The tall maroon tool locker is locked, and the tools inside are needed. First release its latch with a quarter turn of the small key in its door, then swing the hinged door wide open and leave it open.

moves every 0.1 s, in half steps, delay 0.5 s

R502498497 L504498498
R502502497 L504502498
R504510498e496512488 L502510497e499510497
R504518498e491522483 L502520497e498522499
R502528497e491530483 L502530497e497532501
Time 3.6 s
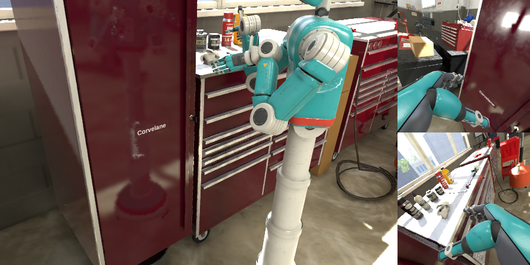C527 R534548566430531565571522566063t510492581i514569582m503570583r492570580l481569568e558584530 L522561499463546580590496544063t510508581i514431582m503430583r492430580l481431568e553587447

R502538497e492540474 L502538497e498538499
R502546497e490544450 L504546498e502544497
R501550498e491544437 L504552498e507546492
R502546497e490538450 L504546498e503544495
R502540497e490536466 L502540497e498542499
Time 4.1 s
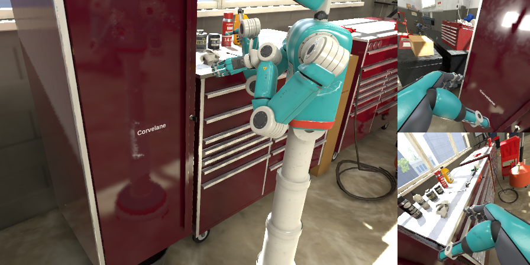C527 R534552566430531565571522566063t510492581i514569582m503570583r492570580l481569568e558588527 L522566499463547580590496544063t510508581i514431582m503430583r492430580l481431568e553591447

R503538499e489534475 L503538499e497540501
R503542499e495536481 L503542499e498542499
R503540499e495538490 L503540499e497542501
R501540498e497540498 L504540498e497542501
R501544498e500542500 L504542498e498542499
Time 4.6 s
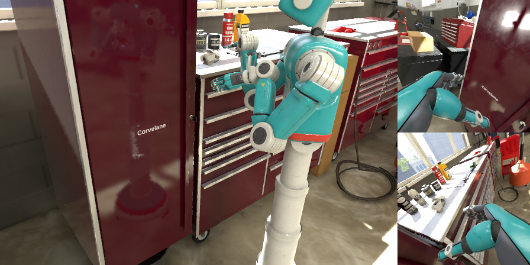C527 R534565566430531565571522566063t510492581i514569582m503570583r492570580l481569568e556600515 L522578499463546580590496544063t510508581i514431582m503430583r492430580l481431568e554603446

R501542498501500498500e498542499 L503540499e497542501
R501542498e497542501 L503540499e497542501
R501544498e499542502 L501542498e498542499
R501544498e499542502 L501542498e500544500
R501542498498500499500e497542501 L504540498e499542502
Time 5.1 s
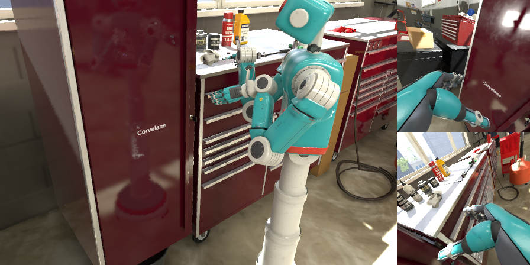C527 R534577566430531565571522566063t510492581i514569582m503570583r492570580l481569568e555611512 L522590499463546580590496544063t510508581i514431582m503430583r492430580l481431568e553614446

R501540498e497540501 L504540498e497540501
R503540499e497540501 L503538499e497540501
R501540498501500498500e498542499 L502538501e496540502
R501542498e498542499 L502540501e496540502
R501542498e497542501 L503540499e497542501
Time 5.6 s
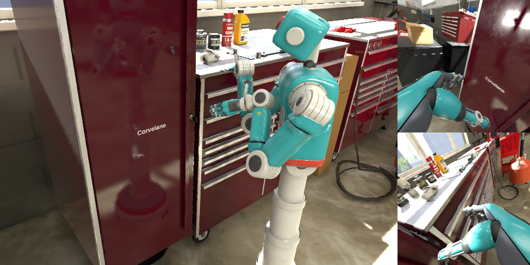C527 R533589566431532565572521566063t510492581i514569582m503570583r492570580l481569568e555622512 L522601499463546580590496544063t510508581i514431582m503430583r492430580l481431568e553626446

R501540498e496542502 L503538499e496542502
R501534498e491538504 L503532499e493538508
R501524498e488528504 L501522498e490530508
R501514498499500497500e492514502 L501512498e494516506
L503504499
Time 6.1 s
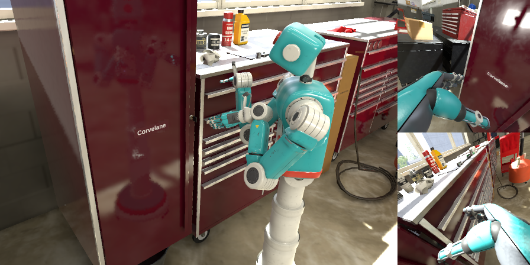C527 R533600566431533565572520566063t510492581i514569582m503570583r492570580l481569568e554634512 L522612499463547580590496544063t510508581i514431582m503430583r492430580l481431568e553637447

R503500499500500500500
hold
hold
hold
R498506499514494485500t500510501i500490501m500489500r500489500l500492504e526520523 L496514488502492497500
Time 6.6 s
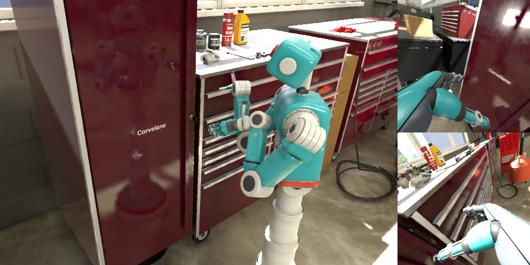C527 R532606566431534565572520566063t510492581i514569582m503570583r492570580l481569568e552640513 L522617499463547580590496544063t510508581i514431582m503430583r492430580l481431568e551644449

R493514500526488469500t500512501i500488501m500488500r500488500l500491504e555536549 L488528477502484492500
R489522503536484456500t500512500i500488500m500488500r500489500l500490503e574538570 L484540472504478489500
R487524506540480449500t500509500i500491500m500495500l500491501e584530581 L482546468504476486500
R485526505542476446500t500504500i500497500m500495500r500495500e581518567 L482552464503474488500
R484528504542476446500t500503500m500499500r500495500e576508548 L482554459502474489500
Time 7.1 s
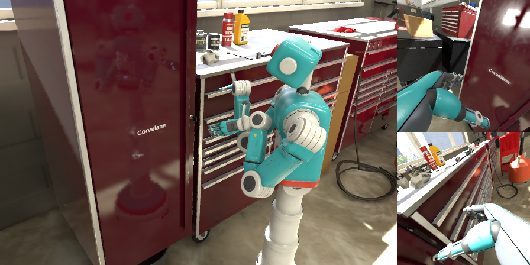C527 R532607567432534565572514568062t510495582i514566583m503567583r492567581l481567569e555641515 L521619498462546580589495546063t510508581i514431582m503430583r492430580l481431568e552644448

R485528502544476447500t501513498i500496499m500496499 L486556457500474488500
R485526502544474447500t500502500i500498500m500497500 L489556456499476490500
R484526504542474446500t501514497i500491499m500494499 L493556456496476491500
R484528504542474446500t499495500i500501500m500499500 L497556454496478491500
R484530504543472449500m500501500 L500556453495480492500e523500465
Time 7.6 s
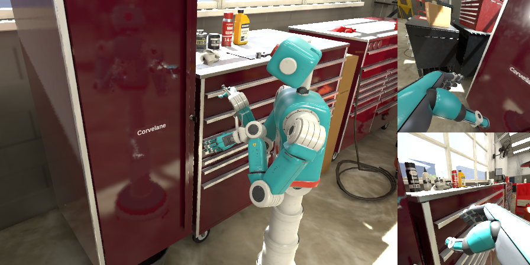C527 R528614568437540566551458575036t510508582i514554583m503555583r492554580l481553572e575648532 L516632489450549571576484564063t510508581i514431582m503430583r492430580l481431568e559648440

R484528504544472450500 L503554453492480493500
R482528503544474450500 L508552451492482493500
R482530503545474448500 L511552451492482493500
R484532504547474449500 L514550450491484495500
R483532506548476452500 L518550450490486497500
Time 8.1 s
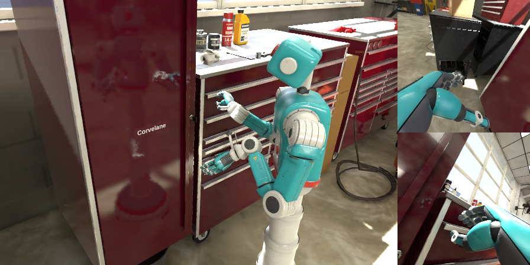C527 R523622570441543568502416555027t510514582i514550583m503551582r492552581l481553572e592643544 L513647477441556558559480578063t510508581i514431582m503430583r492430580l481431568e568649431

R481532505548478452500 L521548450489488496500e523490469
R482532503549480450500 L522546448489488496500e520488467
R482532503550480451500 L525544447489490496500
R481534505552482452500 L528542449489492496500
R481536505552484452500 L530540450487492495500
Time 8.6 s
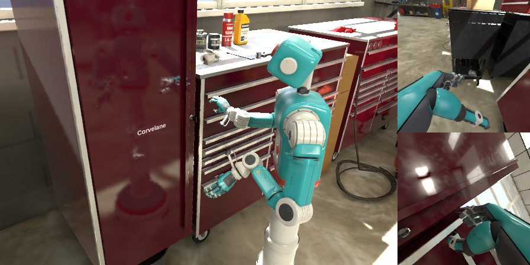C527 R518630572444540573452413510032t509510582i514552583m503552582r492552581l481553572e599632557 L516661464436563544545484588063t510508581i514431582m503430583r492430580l481431568e576648423

R481534505552488452500 L532538451486494496500
R480532502551490454500 L531532453488496497500
R482530503547492456500 L527526458490498497500
R486526503540496464500 L524522468493498496500
R490520501531498472500 L520516475494498499500
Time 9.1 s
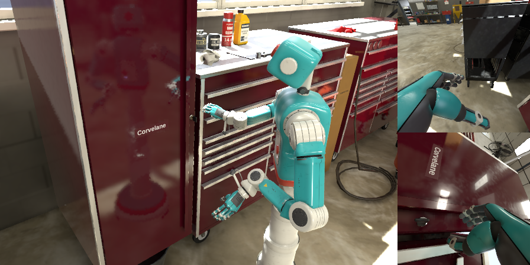C527 R512639573447527580421450465032t509510582i514552583m503552582r492552581l481553572e595622565 L523673451436570531537492593063t510508581i514431582m503430583r492430580l481431568e583644415

R496510500516498484500 L512508484
L504502493498500499500
L501500498
hold
hold
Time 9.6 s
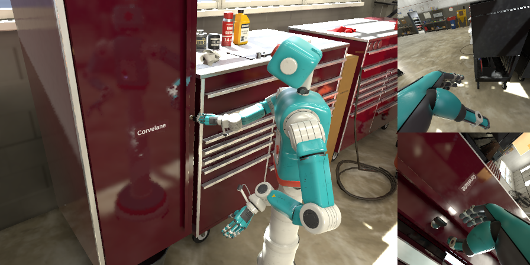C527 R507647575449513585414499449032t509510582i514552583m503552582r492552581l481553572e588620566 L529680441437574523534500594063t510508581i514431582m503430583r492430580l481431568e587640410

hold
hold
R505496496 L504500498
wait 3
R488508512505500503500t501505500i500495500m500495500r500495500l500494500
R477518526506500506500
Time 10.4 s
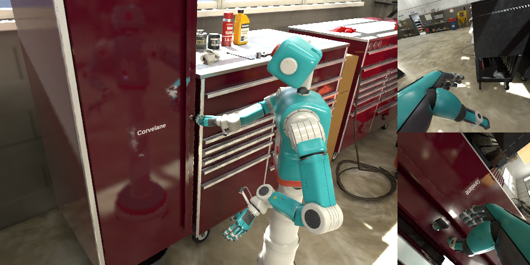C527 R507647575449512585414502448032t509510582i514552583m503552582r492552581l481553572e588620566 L530681440437574523534500594063t510508581i514431582m503430583r492430580l481431568e587640409

R474522531i500495500r500495500l501494500
R476518528502500501500t500504500i500495500m500496500r500494500l501494500
R481512524i500495500m500496500r500494500l500495500
R488510516t500503500i500495500m500496500r500494500l500495500
R492506509t500503500i500495500m500496500r500494500l500495500
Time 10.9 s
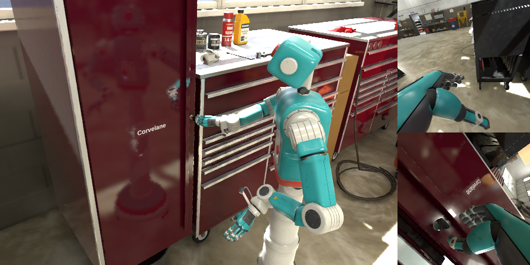C527 R505649578449509585414501449025t510513582i514548583m503548582r492548581l481549572e586623565 L530681440437574523534500594063t510508581i514431582m503430583r492430580l481431568e588640409

R497502505t500504500i500495500m500496500r500494500l500495500
Ri500495500m500496500r500494500l500495500
Rt500504500i500494500m500495500r500494499l500495500
Rt500504500i500494499m500495500r500499499l500496500
Rt500504500i500499499m500495500
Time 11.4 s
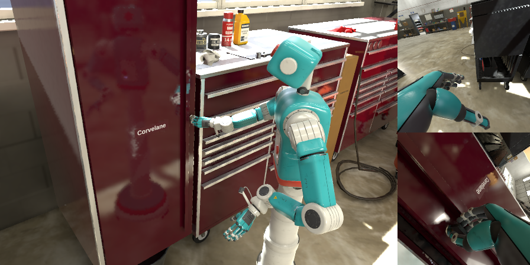C527 R500653584449508586414501449014t510518582i514541583m503542582r492540581l482541572e582628562 L530681440437574523534500594063t510508581i514431582m503430583r492430580l481431568e588640409

R503498499499500502500t499500500m500495500
R503498499493500508500t501514494i499489496m500497498r501497499l500497500
R503498499486500515500t504528484i498481491m501493495r501496498
R501498498481500524500t506535474i498477487m501489492r501494497
R501498498477500531500l501499500
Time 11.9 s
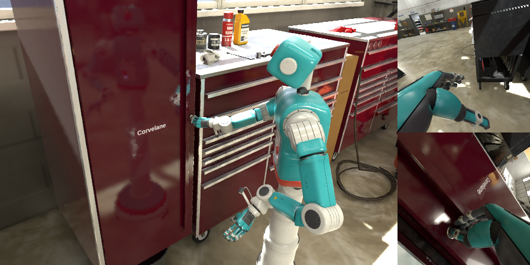C527 R499653584449508585414501448004t510522582i514536583m503536583r491536581l482534572e582628562 L530681440437574523534500594063t510508581i514431582m503430583r492430580l481431568e588640409

R501498498474500531500t507534474i497478487l501499500
R501498498475500530500m501489494
R501496498475500530500
R501496498474502531500
R503494499475502534500t507530477i497483489m504484491r501495498 L503498499
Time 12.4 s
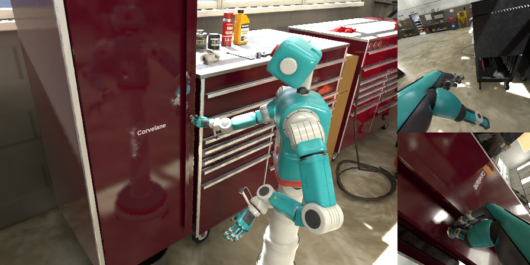C527 R499653584447511584416480450001t509524581i514534583m503536582r492537580l482531572e582631559 L530681440437574523534500594063t510508581i514431582m503430583r492430580l481431568e588640409

R504494498474500531500m504482489
R503494499474500531500t507528479m504481488
R503496499474500531500
R503496499474500531500
R504496500474500531500t507528477m503479486
